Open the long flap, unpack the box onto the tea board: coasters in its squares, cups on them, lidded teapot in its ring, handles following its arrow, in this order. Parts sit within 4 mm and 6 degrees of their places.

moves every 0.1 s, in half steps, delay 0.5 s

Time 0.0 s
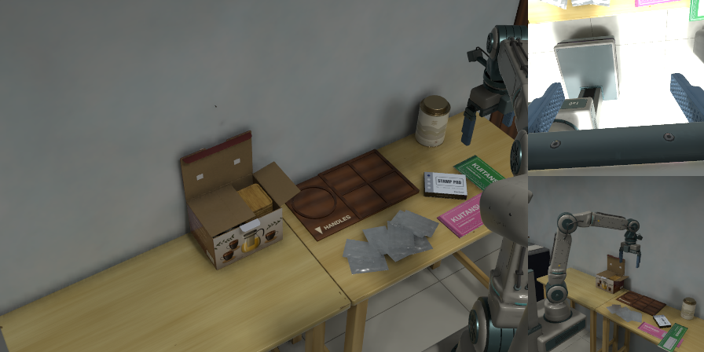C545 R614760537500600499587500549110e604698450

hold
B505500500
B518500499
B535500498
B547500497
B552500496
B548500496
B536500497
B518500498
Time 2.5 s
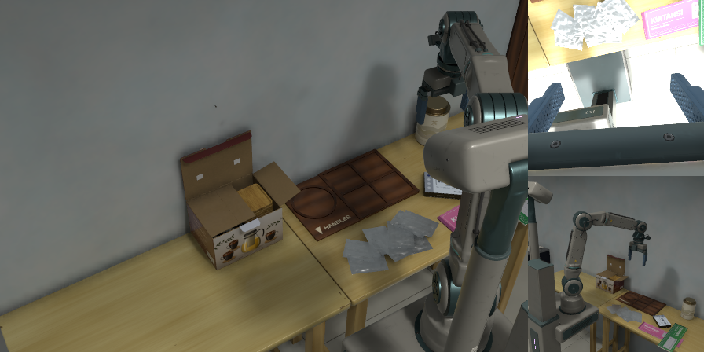C545 R592767560499600499594501535110e590698473

R415562492491540508500
R415560490491540508500
R415560492489540509500
R415560490488538511500
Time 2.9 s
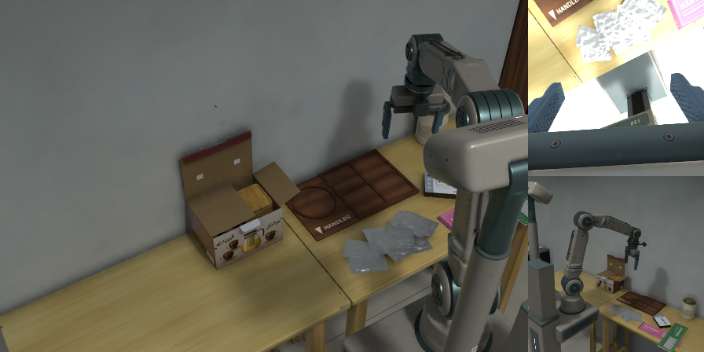C545 R575780558495600497600505506110e588698476

R415560490487538511500
R417558491485536510500
R417556491482536511500
R419556491482536513500
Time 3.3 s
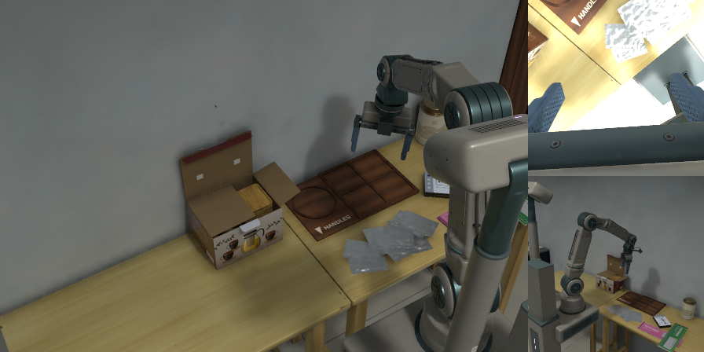C545 R555795557488599492596510473110e583700484

R422554490481534515500
R422552490479532515500
R424550489477530516500
R426550489474528518500
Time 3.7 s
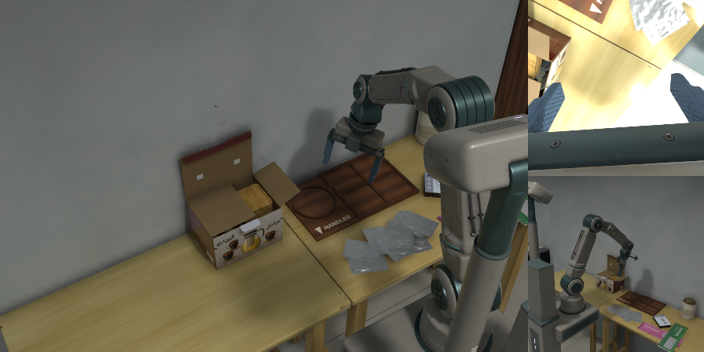C545 R537807555478596486584512447110e578704494

R431548488474524519500
R433546487474522519500
R439542487475518520500
R446540484479514517500
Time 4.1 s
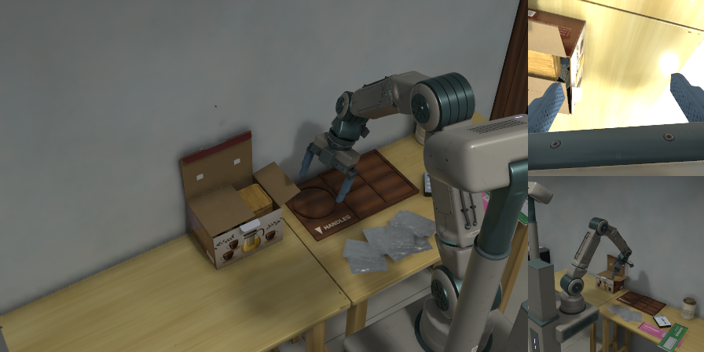C545 R522817553466592480570510429110e574709502

R457540483487508511500
R463538483492504506500
R475528486
R486518492
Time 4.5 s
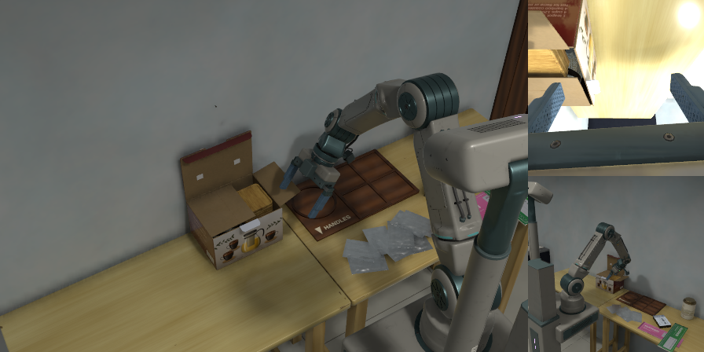C545 R506828551448580469554503416110e570720516

R493508496
hold
hold
hold
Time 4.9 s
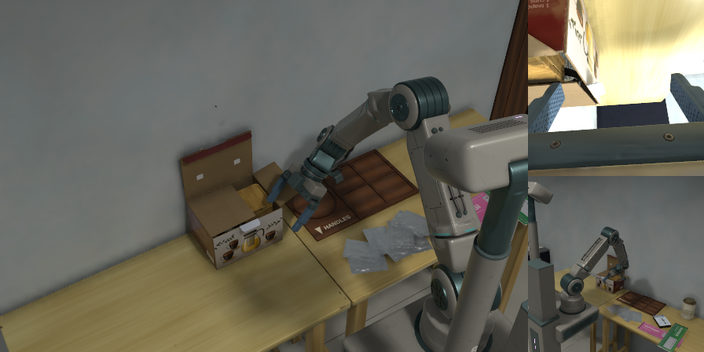C545 R498836548442574466550499414110e568726523

R495510494
R486522490
R475536485
R470542481502502501500
R472540482
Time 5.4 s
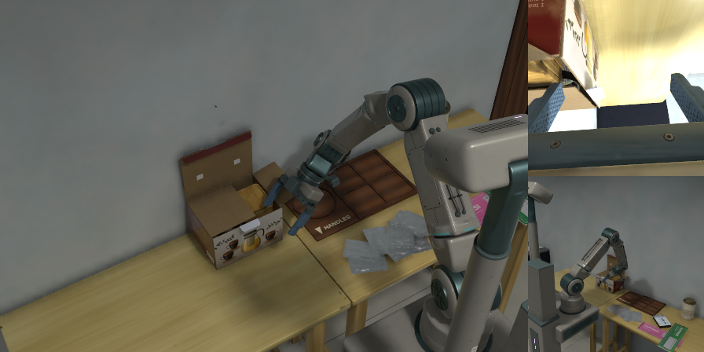C545 R497837547442574466550500414110e567727523

R477530485
R486516492501500496500
R493500496504500495500
R497488497504500493500
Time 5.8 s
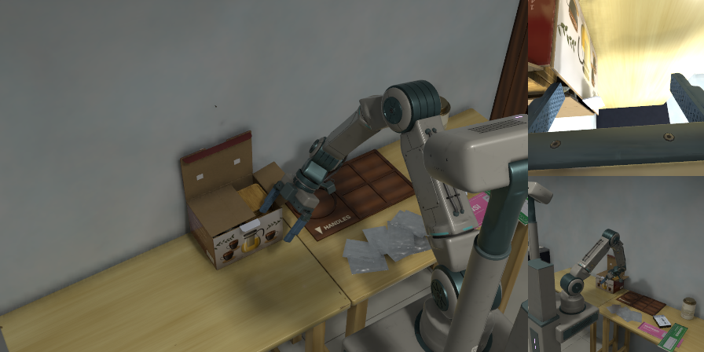C545 R493844544442574467550500413110e565731526

R497484497505500491500
R496484499507500490500
R496482499508500488500
R498482499508500488500
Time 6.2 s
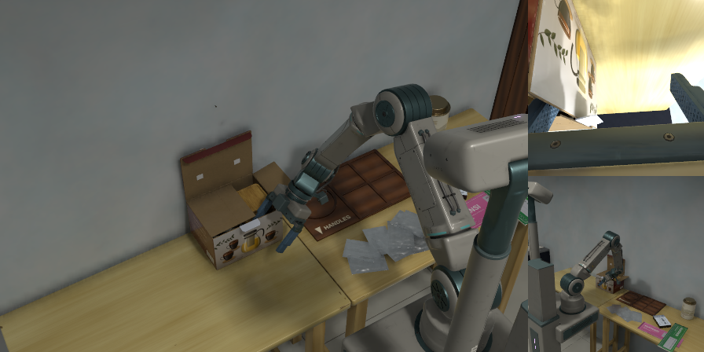C545 R489847542443576468550500413110e561732526

R496480499508500488500
R496480499508498486500
R496480499508498486500
R496480501509500484500
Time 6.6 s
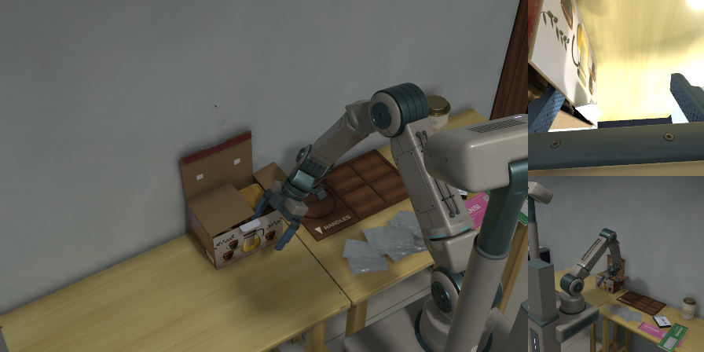C545 R489844542449581471550501413110e558728520

R495478503509500484500
R494476500511500482500
R492474500511500482500
R488468499512500481500
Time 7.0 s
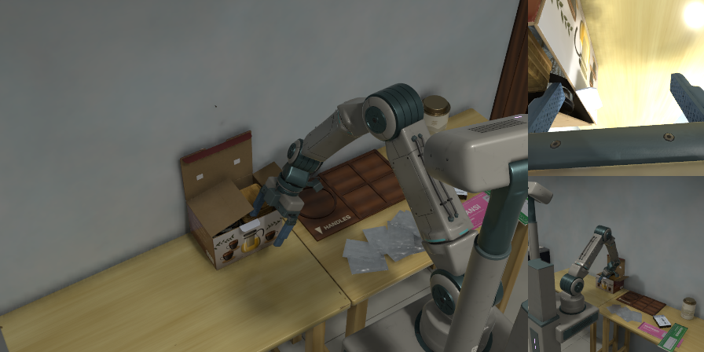C545 R488840542456587475550500414110e554725515

R484466497512500481500
R479464494512500479500
R475460493512500479500
R467458491513498477500
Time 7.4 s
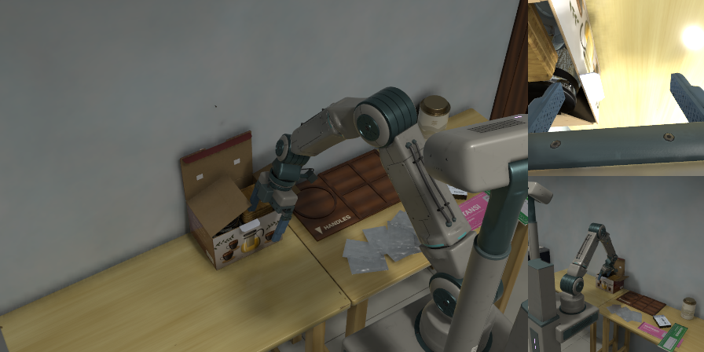C545 R487836542467593482550501413110e549721507

R463458485514500475500
R455460477512500479500
R447464468511500482500
R433470460
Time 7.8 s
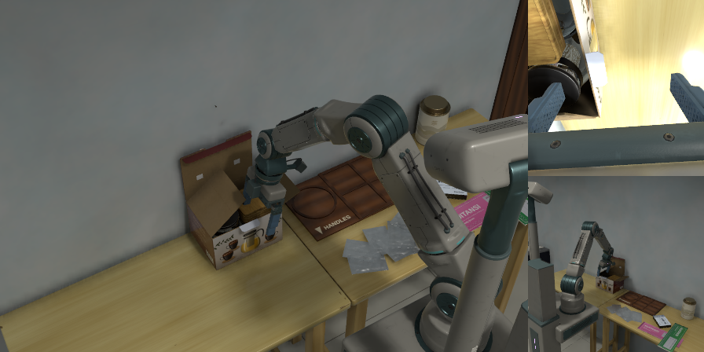C545 R483827541483598491550501413110e542718494

R418480451
R411496447
R412512445
R416536446
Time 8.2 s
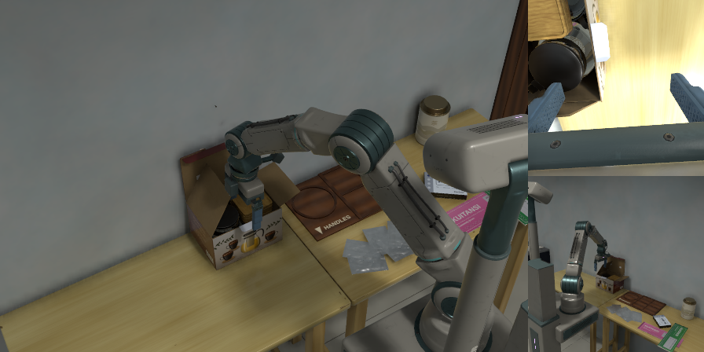C545 R474818537498600500550501413110e534720485

R422552453
R436568461
R448576470
R464574479
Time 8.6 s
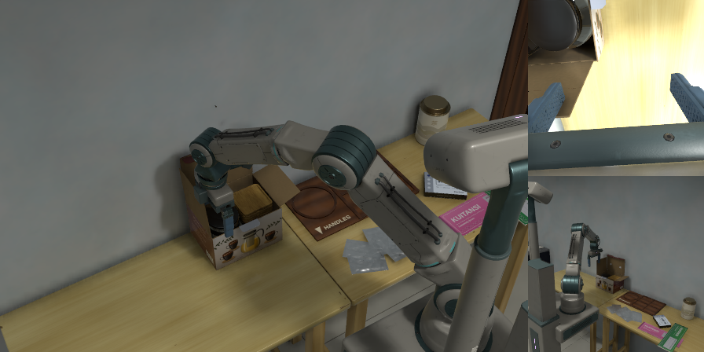C545 R458816528500600501550501413110e527724482

R479564488
R491546495500500500500
R498530499
R500514500
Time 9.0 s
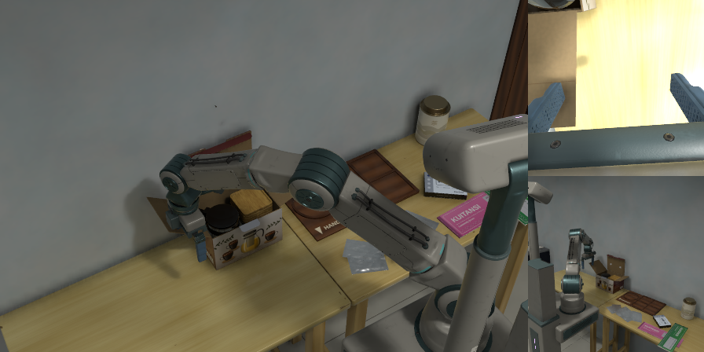C545 R443828519500600501550500413110e516735480

hold
hold
hold
hold
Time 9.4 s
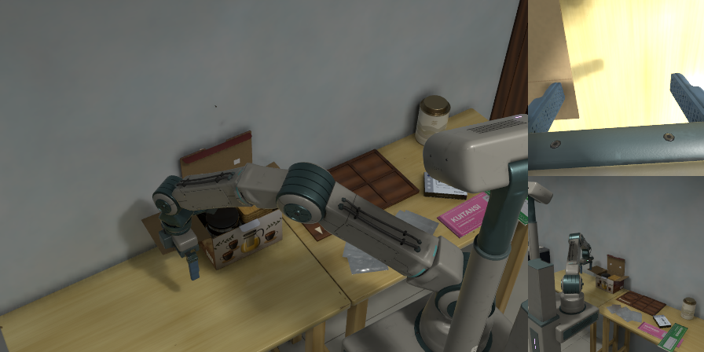C545 R439840517500600501550500413110e510744480

R505488504
R512478508
R523460513
R532452520500500500493
R540454534
R550468552
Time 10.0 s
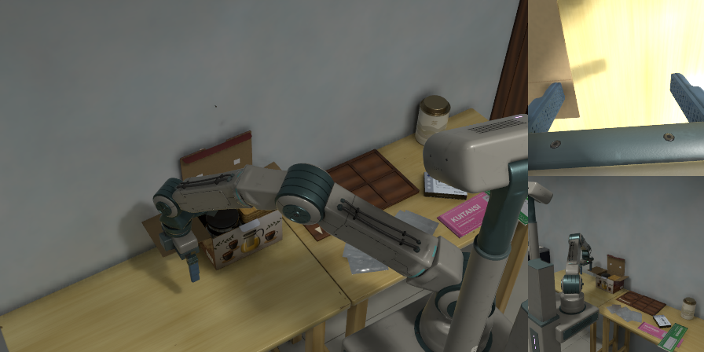C545 R439841517500600501550500413110e510745480

R562484572
R573496588e536478548
R576504597
R575510601
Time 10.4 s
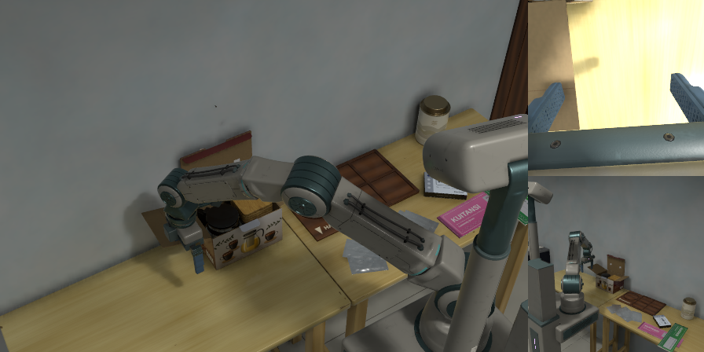C545 R444832520500600501550501413103e515737481

R571516600
R567520599
R556522593
R545520582
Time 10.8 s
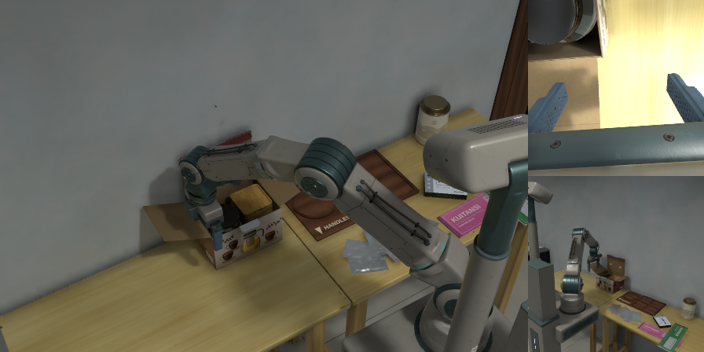C545 R458830535500600501550500413103e522732490

R533520566
R524516553
R515512535
R508508521
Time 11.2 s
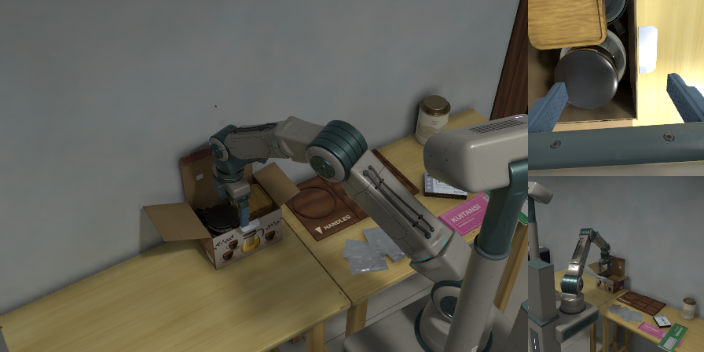C545 R473833556500600500550500413103e527735501

R504504509
hold
hold
hold
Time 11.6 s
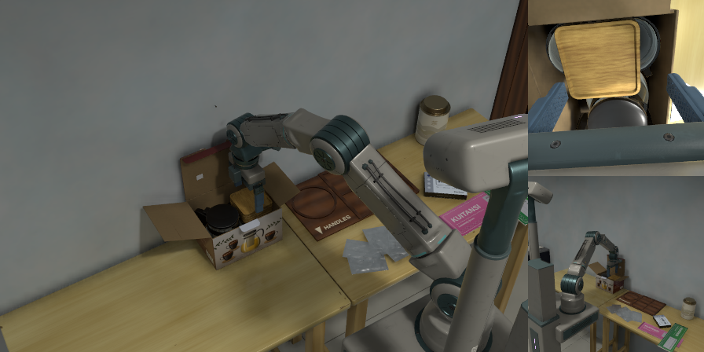C545 R479837569500600500550500413103e529739508

R500502506
R501506511500498500500
R502512509
R499516502
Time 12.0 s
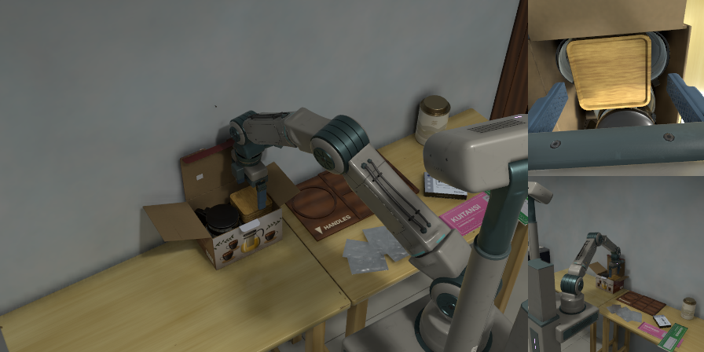C545 R480838571500600500550500413103e529740509

R500524500
R500530500
R500534500
R500534500
R500532500
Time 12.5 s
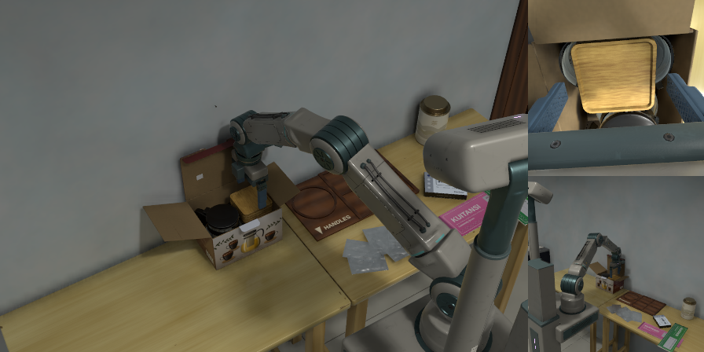C545 R480839573500600500551500414103e528742510

R500526500
R500516500
R500510500
R500506500
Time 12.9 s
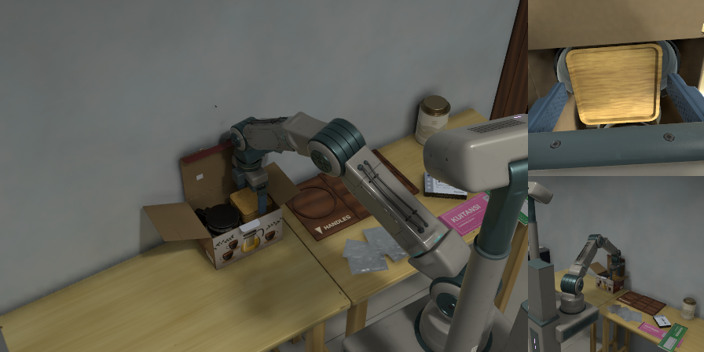C545 R480846573500600500551500414103e527745512

hold
hold
R502500501500500500460
R502500501500500500460
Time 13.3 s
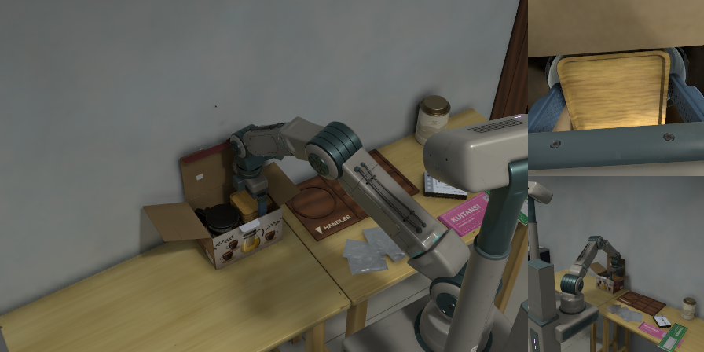C545 R480850573500600500551500414103e526747512

R500500500500500500460
R500500500500500500490
R500500500500500500490
R500500500500500500490
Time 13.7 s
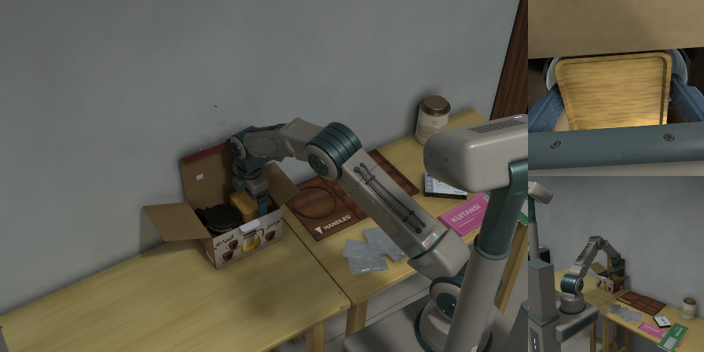C545 R480851573500600500551500414100e526747512

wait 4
R500488500
R500476500
R502466499504500501500
R504460495508498500500
R503458490508498500500
R502458486506498502500
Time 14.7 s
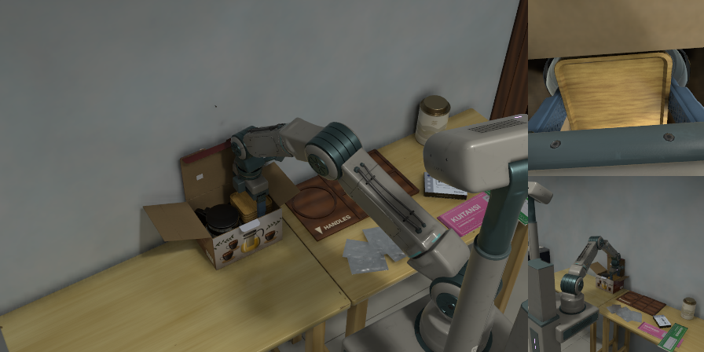C545 R480850573500600500551500414090e526747512

R506458487504496501500
R510454488502494501500
R520460487500492500500
R534470491499488502500
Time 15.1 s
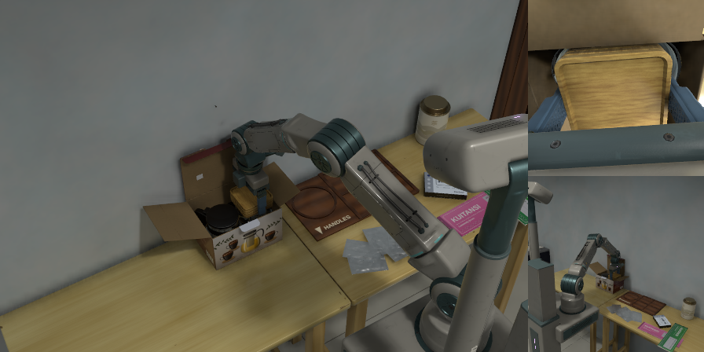C545 R480844572500600504551504414090e527743510

R546478505498480501500
R557484520498470499500
R567490540499462498500
R572492554499454496500
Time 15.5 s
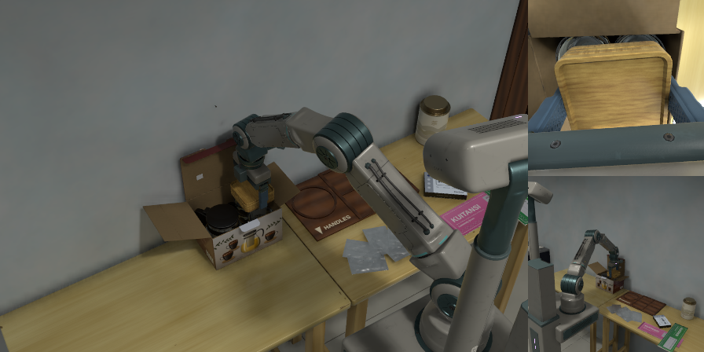C545 R482835569499600507554506416090e530735505

R573492565497450495500
R570496568497448497500
R569500566499448498500
R569500566501446498500
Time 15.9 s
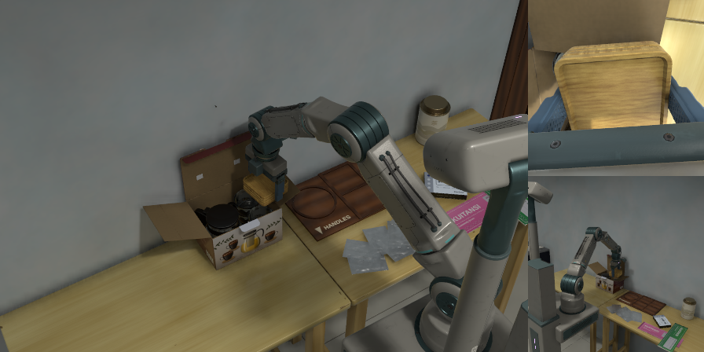C545 R492831571498600505568506427090e537729505

R568500561499446498500
R571504558499446498500
R572508554499446498500
R574514555501444498500
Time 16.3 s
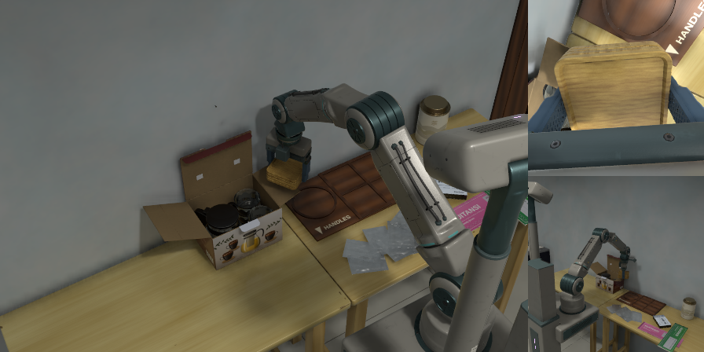C545 R509830586498600503592502460090e548730517

R571520556501446498500
R569526555501448498500
R560530551502456499500
R550536544502464501500
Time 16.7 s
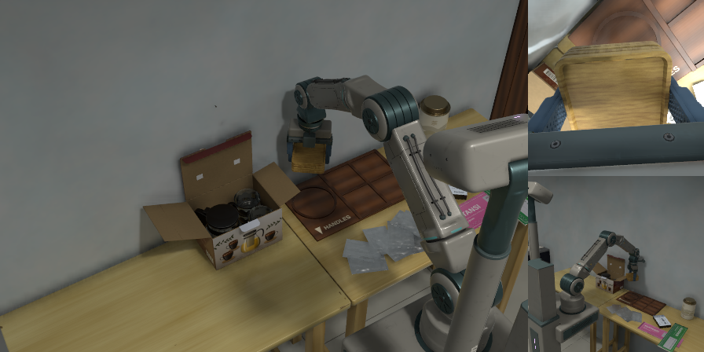C545 R522831596499600501600501494090e555733524

R542550535502474501500
R533566528502482501500
R527580522501490498500
R522588517499494498500
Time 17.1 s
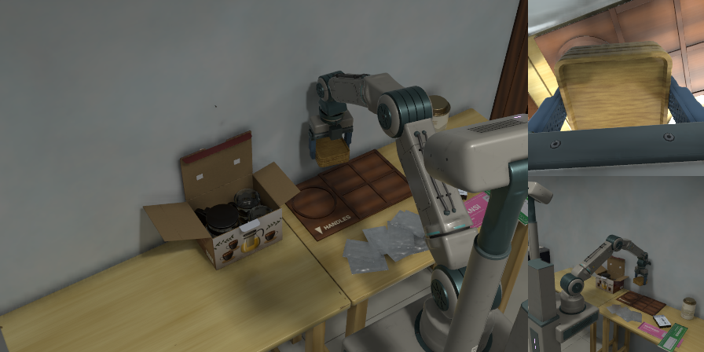C545 R537836608500600501595500532090e565739532

R513580512
R505564510
R501542504500500500500
R499526502
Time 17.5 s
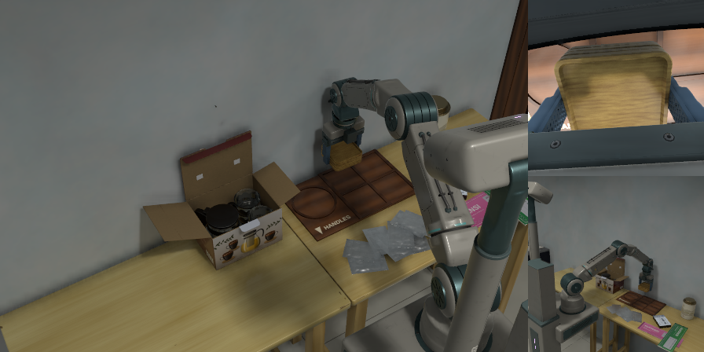C545 R546850615499600502588500548090e570750540

R500510500
hold
hold
R500498500
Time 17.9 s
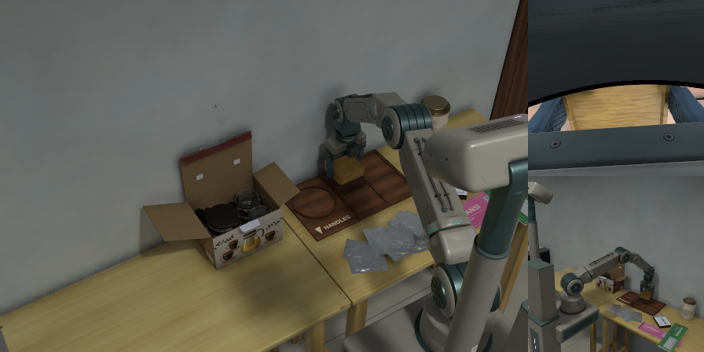C545 R547864617500600501587500549090e570760545

R500500500
R502506501498500499500
R502512501498498499500
R502514501
R500510500
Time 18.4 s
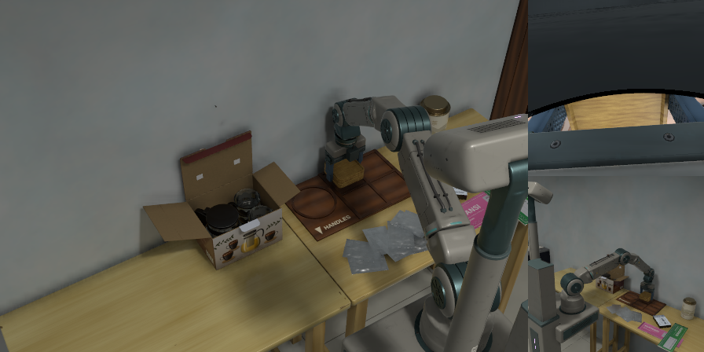C545 R547865617500600501587500549090e570761545

R500508500
R500508500
R500508500
R501506498
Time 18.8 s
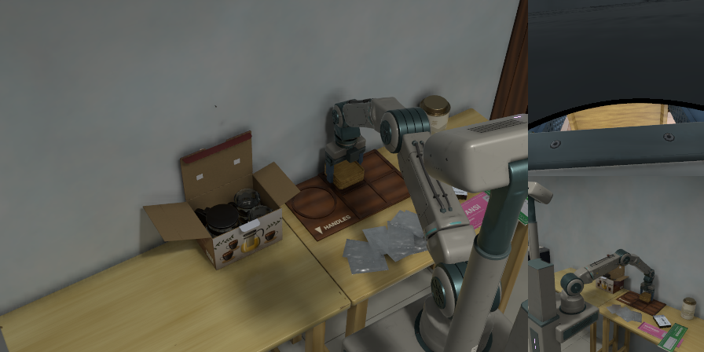C545 R548868617500600500586500550090e570763546

hold
hold
hold
hold
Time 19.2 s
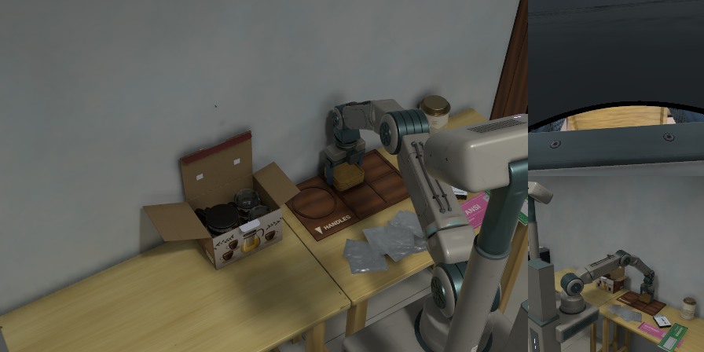C545 R548870617500600500587500550090e570765546

hold
hold
R500500500500500500510
R500500500500500500504
R500500500
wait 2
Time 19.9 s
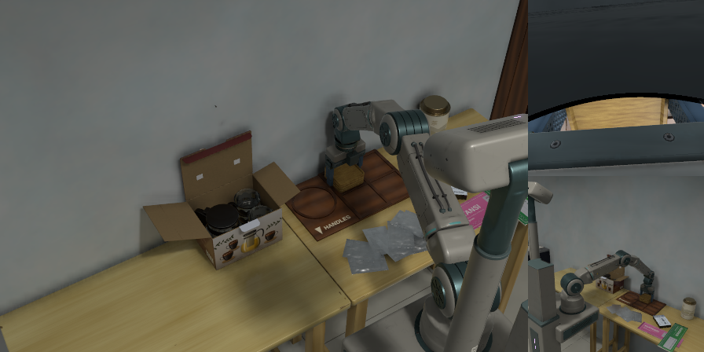C545 R548870617500600500587500550090e570765546

R500492500
R500484500
R500486500
hold
R500500500500500500490
